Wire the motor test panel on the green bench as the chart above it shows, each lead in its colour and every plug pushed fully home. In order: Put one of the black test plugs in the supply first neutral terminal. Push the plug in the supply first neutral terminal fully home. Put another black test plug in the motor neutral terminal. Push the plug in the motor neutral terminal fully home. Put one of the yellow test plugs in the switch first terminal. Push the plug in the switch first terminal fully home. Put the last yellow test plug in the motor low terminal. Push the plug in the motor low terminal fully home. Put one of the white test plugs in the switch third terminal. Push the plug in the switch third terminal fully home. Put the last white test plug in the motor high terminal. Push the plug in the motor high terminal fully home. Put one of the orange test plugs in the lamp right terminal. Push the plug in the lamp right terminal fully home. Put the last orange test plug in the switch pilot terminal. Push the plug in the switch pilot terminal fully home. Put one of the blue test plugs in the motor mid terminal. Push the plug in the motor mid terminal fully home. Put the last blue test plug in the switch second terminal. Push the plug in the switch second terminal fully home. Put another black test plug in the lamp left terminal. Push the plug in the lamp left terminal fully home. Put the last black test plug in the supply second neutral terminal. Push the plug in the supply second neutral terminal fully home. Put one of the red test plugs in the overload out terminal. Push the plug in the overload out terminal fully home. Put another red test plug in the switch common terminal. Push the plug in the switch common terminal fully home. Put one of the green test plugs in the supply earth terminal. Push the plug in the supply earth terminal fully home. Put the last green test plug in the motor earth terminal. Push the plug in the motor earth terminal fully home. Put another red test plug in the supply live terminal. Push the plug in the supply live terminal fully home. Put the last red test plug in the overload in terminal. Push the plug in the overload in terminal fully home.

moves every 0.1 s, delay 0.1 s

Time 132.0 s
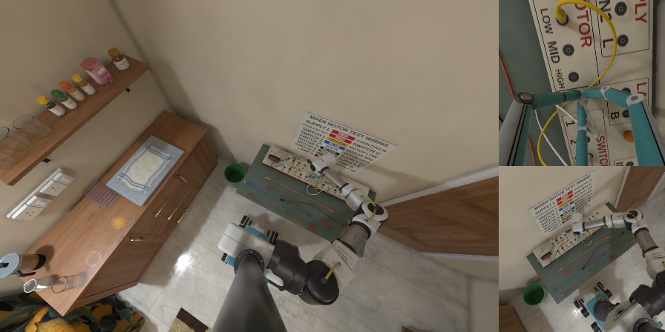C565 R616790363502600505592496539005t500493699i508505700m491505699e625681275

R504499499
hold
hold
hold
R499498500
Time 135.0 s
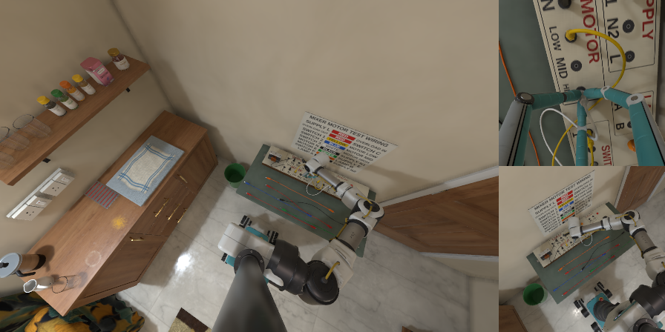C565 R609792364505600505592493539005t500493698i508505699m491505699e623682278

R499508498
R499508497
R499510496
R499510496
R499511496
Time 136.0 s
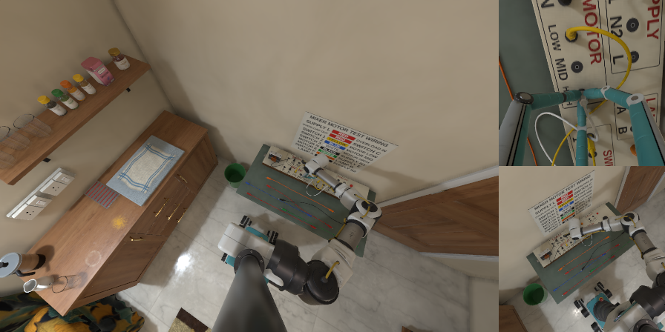C565 R609794365505600506592493539005t500493698i508505699m491505699e623684279

R499504498t500522491
R499500499t500514494i478487489m522487489
R499499500t500499499i495497497m505497497
R499498499t500489501i507504500m493504500
R498491499t500488502i509506501m492505501
R496481499t500489502i510506501m491506501
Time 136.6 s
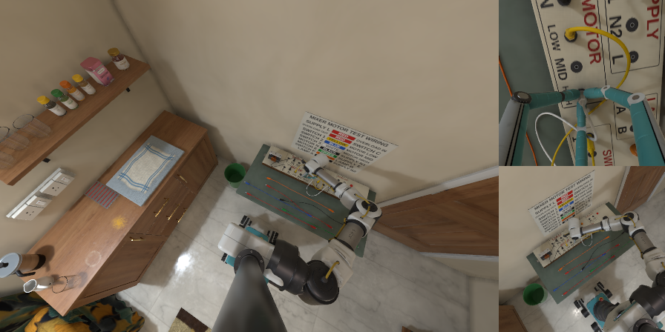C565 R609794364505600505592493539009t500489698i509505698m490505698e622684278

R490467499t500496501i505503501m496503501e508481498
R482458499500501501500t500501500i501500500m499501500
R468454499502504505500i499499500m501499500
R456458498503509511500t500501500
R446469497504513518500
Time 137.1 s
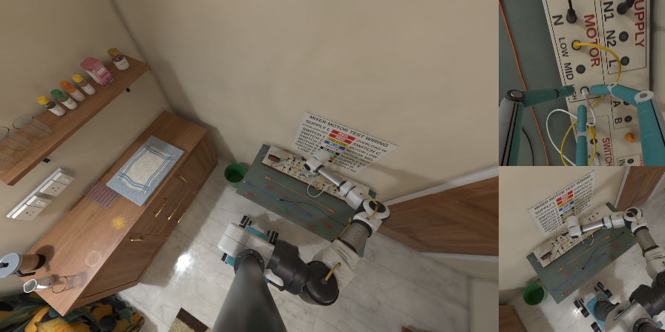C565 R603781364503600506593495537027t500481699i518510700m482510700e626676277

R444480498505516523500e509505485
R444492498504519527500
R448499498503520530500
R451506498501520532500
R453511498500520533500
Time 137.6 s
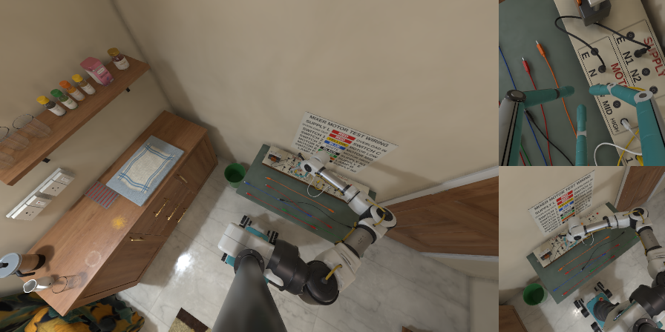C565 R577772364472595515596526514026t500481699i517510700m483510699e629679270

R453517499499519533500
R453524498498517532500
R454532498497514530500
R457539499496512526500e476545495
R466543499496509521500e473542499
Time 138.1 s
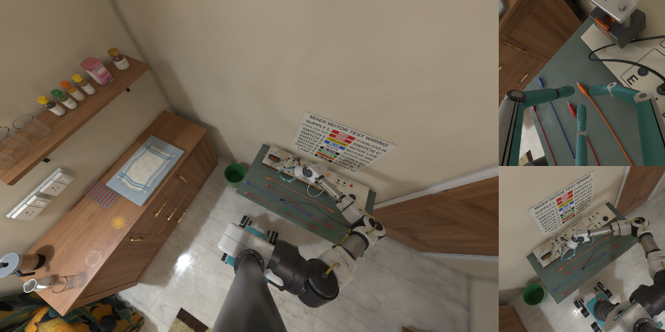C565 R554780364436572526572568488026t500481699i517510700m483510699e626696263

R476544499497507515500
R486539499499504509500
R492531499
R496518500
R498508499500500500500
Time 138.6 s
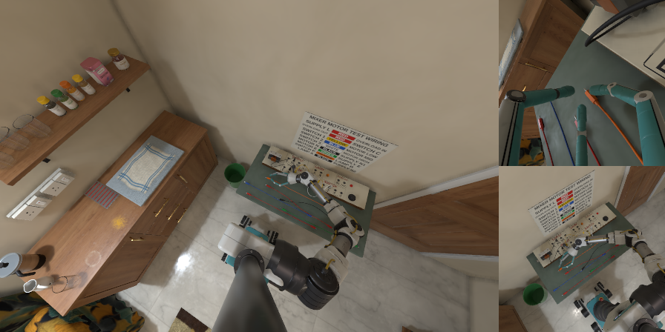C565 R543797364424558530554582479026t500481699i517510700m483510699e615712263

hold
R499500499
hold
R498500499
R494505499500501500500
R490510499500502500500
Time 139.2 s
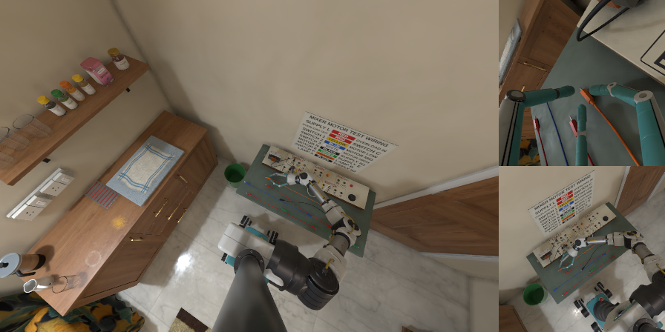C565 R543799364424557530554582479026t500481699i517510700m483510699e614713263

R491513499
R495512499t500502500i498499500m502499500
R498510500t500506499i493496498m507496498
R498508500t500502500i498499500m502499500
R499505499t500504500i496498500m504498500
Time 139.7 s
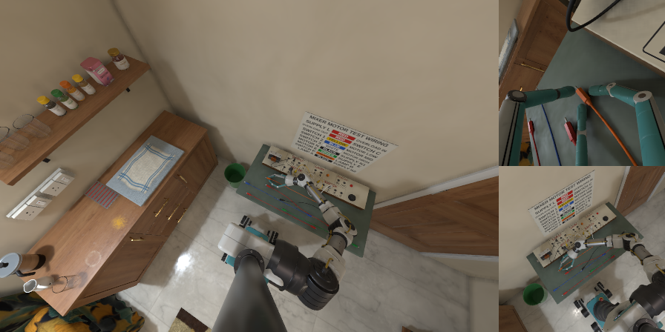C565 R541805364424557531553582478021t500483699i515508699m485508699e611716263

Rt500502500i498499500m502500500
Rt500511497i488495496m512495496
Rt500518493i478490491m522490491
Rt500519492i475488488m525488488
Rt500515494i475490489m525490489
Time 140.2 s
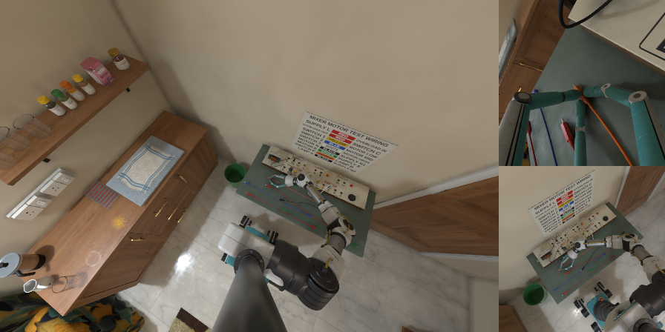C565 R541806364424557531553582478004t500494697i509501697m491501697e610717264

Rm524491490
hold
R499496499
R499490499t500512495i475491489m525491489
R500481499
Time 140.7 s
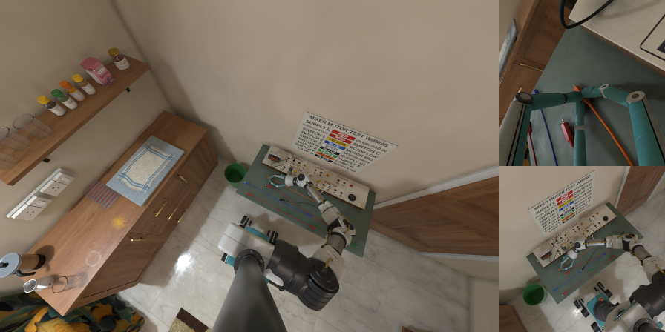C565 R541806364424557531553582478001t500496696i509501697m492501697e610717264

R502472499500500499500e518483496
R509462497501500495500
R518454495502499490500
R530449492503497484500t500512495i476489489m524490489
R540450490505496479500
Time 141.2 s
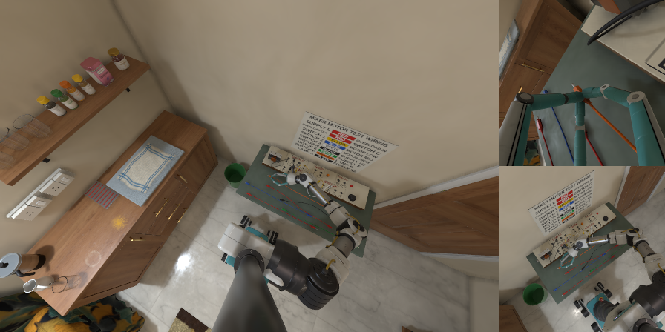C565 R544793363428561532558579479000t500497695i508502697m492501697e620708261

R547456490505494473500
R549464490505493469500
R548471492505492465500
R546477493504491463500
R544482496503490462500e506475507
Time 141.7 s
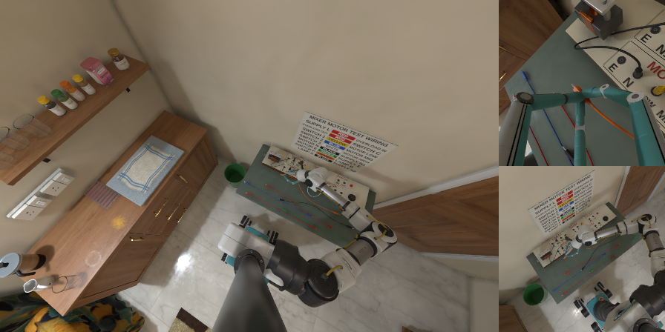C565 R566777359455583532586550491000t500497695i508502697m492501697e633688256

R543486498501489461500e502477514
R543489500500489461500e498481519
R544491501498489461500e495485521
R546494503497489462500e492488524
R548497505495489463500
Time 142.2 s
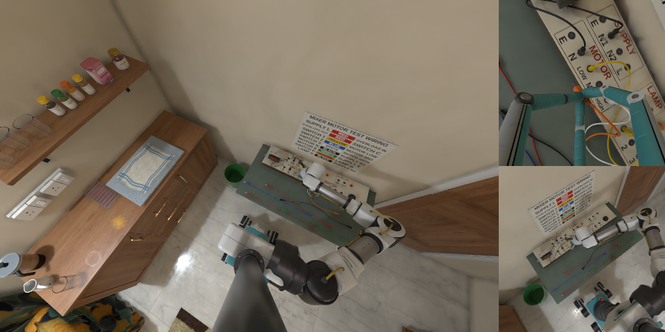C565 R590772358504595530600494508000t500497695i508502697m492501697e634678261

R553501508494490465500
R557504512493491467500
R560509518494493471500e485502524
R558515522494494475500e483505524
R551520525496496483500e483510521
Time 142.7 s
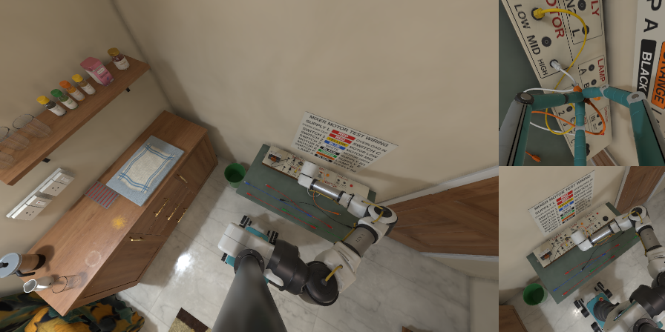C565 R618772362547584526581447525000t500497695i508502697m492501697e629676272

R541525525498498490500e483515517
R528525520
R517523514500499498500
R506515507
hold
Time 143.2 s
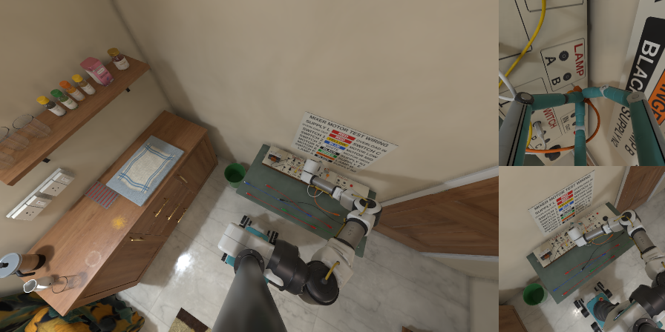C565 R636783372559577525571436530000t500497695i508502697m492501697e622682279

R499501500
hold
hold
hold
hold
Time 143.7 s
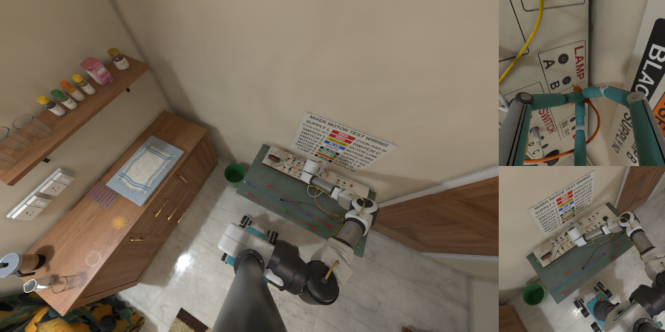C565 R637785373559576525570436530000t500497695i508502697m492501697e621683280

R498504498500501497500
R498509497500501494500
R497510497
R498507499
R498505499500500498500
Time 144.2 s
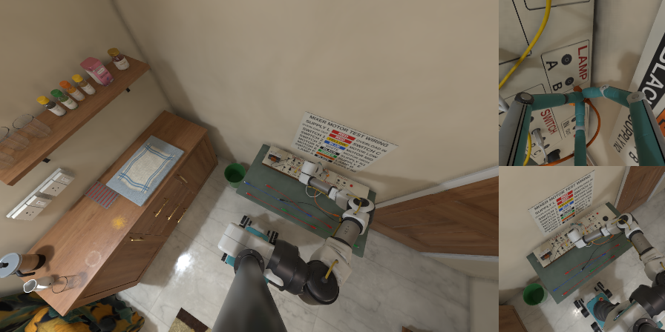C565 R637787372563574525568432530000t500497695i508502697m492501697e619686281

R499505499
R499505499
R499505499500500500500
R498505499
R498506499
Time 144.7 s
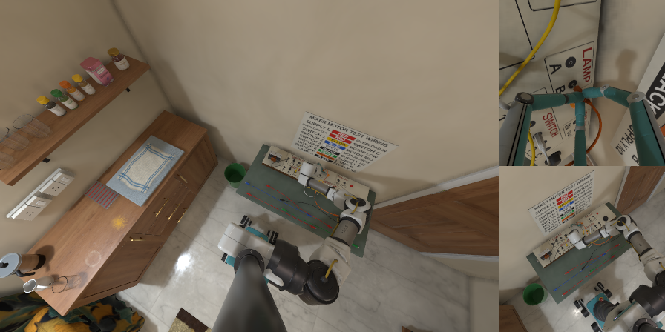C565 R637790372564573525566431530000t500498695i508502697m492502697e617688282

hold
Rt500511496i475488489m525488489
hold
hold
Rm525488488
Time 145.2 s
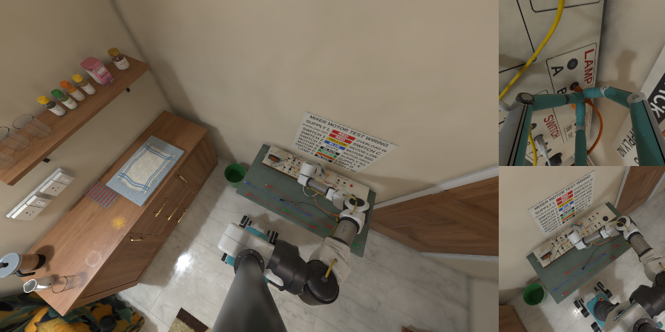C565 R637791372564573525566431530000t500499695i508503698m492502698e617689282

hold
R498500499t500505498i482491492m518492492e499498503
Rt500494502i495499498m505500498
Rt500486504i505505501m495505501
Rt500485504i506506502m494506502
R499499499t500487503i507506502m493506502
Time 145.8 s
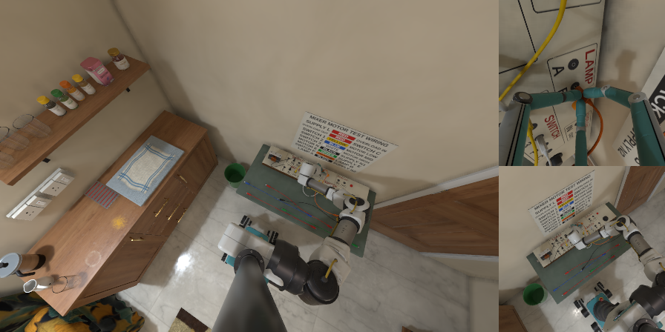C565 R637791372564573524567432530009t500489698i510505698m490505698e617688282

R500498500500500501500t500493502i504503501
R501496500499499507500t500496501i501500500m499501500
R503495501498499514500i499499500
R505493501497499521500t500501500m501499500
R507493501496498525500t500503499
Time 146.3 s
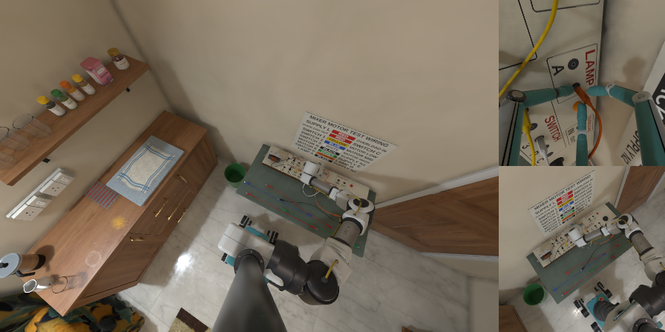C565 R638791372556580524573440532024t500479700i515508700m485509700e619686280

R508493501496498528500t500504499
R508492502496498528500
R506493502497498526500e506489497
R505494502498498522500t500503500i497499500m503499500e502493501
R502496502499499514500t500505500i495497500m504498500
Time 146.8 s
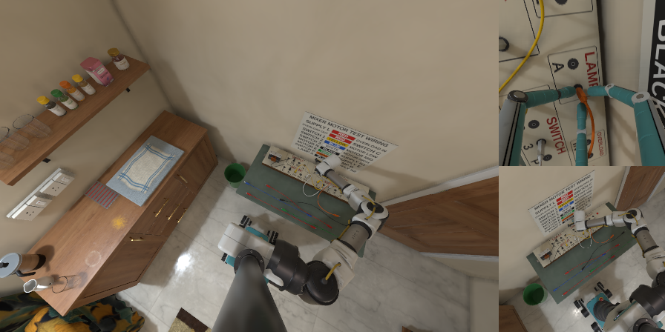C565 R638790372519596519590475537020t500483700i514508700m486508700e625679276

R500498500499500507500t500505500m504498500
R498500499t500505500i496497500m504497500
R498501499t500505500i495497500m501500500
R498502499t500501500
R498502499t500505498i493496497m507495497
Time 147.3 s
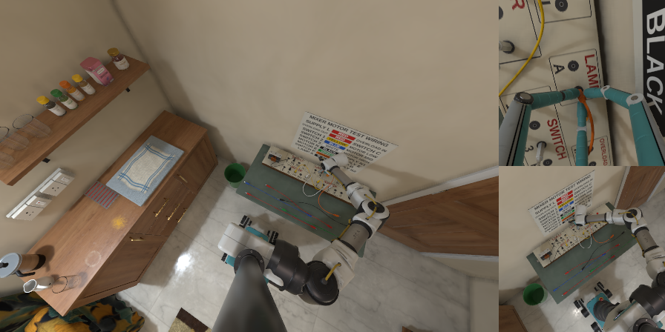C565 R638790373510598519591484537009t500490700i509505700m489507700e625678276

R498503499t500513495i484490492m518489493
R498503499t500517494i480488490m523487491
R498504498t500518493i477487489m524486489
R499506497t500520492i475486487m526484487
R499508497t500521491i472484486m529482486
